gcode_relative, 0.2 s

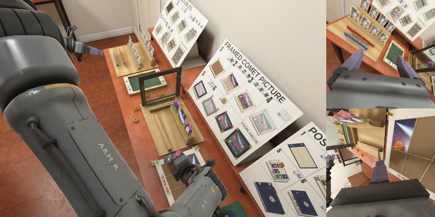R 275 -362 81, 25 68 -68, -7 -69 -72, 0. L 394 327 172, 80 -26 -53, -8 -94 34, 94. Base. Camera 19 -565 807, 43 45 -78, 71 -70 -1

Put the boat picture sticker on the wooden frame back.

T1 G91 G1 X-19.2 Y-30.8 Z-4.3 A-0.8 B10.1 C-5.2 S0.0
